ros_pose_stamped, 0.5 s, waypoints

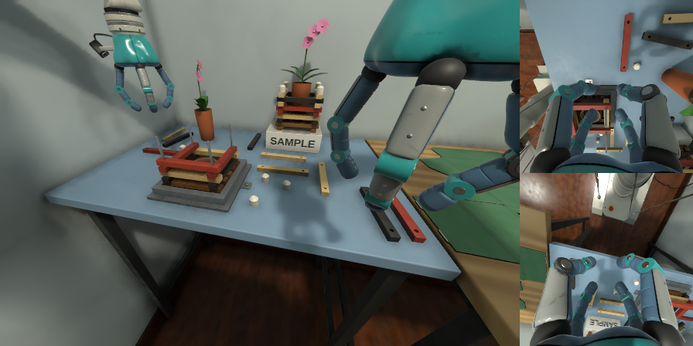R 301 -59 164, 1 0 -100, 50 86 1, 44, tips 0 -28 123, 28 0 123, 0 29 123, -28 0 123. L 526 358 161, 0 0 -100, 71 70 0, 44, tips 0 28 123, 29 0 123, 0 -29 124, -28 0 123. Base. Head 12 33. Camera 164 19 246, 82 18 -54, 22 -98 0
right_pose: {position: {x: 0.3008, y: -0.0588, z: 0.1641}, orientation: {x: 0.261, y: 0.965, z: 0.004, w: 0.004}}
right_gripper: {position: 0.0435}
right_thumb: {thumb_x: 0.0000, thumb_y: -0.0283, thumb_z: 0.1233}
right_index: {index_x: 0.0282, index_y: 0.0000, index_z: 0.1227}
right_middle: {middle_x: 0.0000, middle_y: 0.0286, middle_z: 0.1231}
right_ring: {ring_x: -0.0283, ring_y: 0.0000, ring_z: 0.1230}
left_pose: {position: {x: 0.5263, y: 0.3578, z: 0.1606}, orientation: {x: 0.387, y: 0.922, z: 0.000, w: 0.000}}
left_gripper: {position: 0.0441}
left_thumb: {thumb_x: 0.0000, thumb_y: 0.0285, thumb_z: 0.1228}
left_index: {index_x: 0.0285, index_y: 0.0000, index_z: 0.1233}
left_middle: {middle_x: 0.0000, middle_y: -0.0290, middle_z: 0.1235}
left_ring: {ring_x: -0.0282, ring_y: 0.0000, ring_z: 0.1231}
base: {forward: 0.0000, left: 0.0000, turn_left: 0.000}
head: {pan: 0.217, tilt: 0.575}

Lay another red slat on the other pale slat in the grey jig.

right_pose: {position: {x: 0.3007, y: -0.0588, z: 0.1641}, orientation: {x: 0.261, y: 0.965, z: 0.003, w: 0.004}}
right_gripper: {position: 0.0427}
right_index: {index_x: 0.0288, index_y: 0.0000, index_z: 0.1227}
right_middle: {middle_x: 0.0000, middle_y: 0.0289, middle_z: 0.1232}
right_ring: {ring_x: -0.0286, ring_y: 0.0000, ring_z: 0.1231}
left_pose: {position: {x: 0.5775, y: 0.4219, z: 0.0468}, orientation: {x: 0.387, y: 0.922, z: 0.002, w: 0.002}}
left_gripper: {position: 0.0438}
left_thumb: {thumb_x: 0.0000, thumb_y: 0.0282, thumb_z: 0.1228}
left_index: {index_x: 0.0284, index_y: 0.0000, index_z: 0.1233}
left_middle: {middle_x: 0.0000, middle_y: -0.0289, middle_z: 0.1236}
left_ring: {ring_x: -0.0285, ring_y: 0.0000, ring_z: 0.1231}
head: {pan: 0.216, tilt: 0.575}
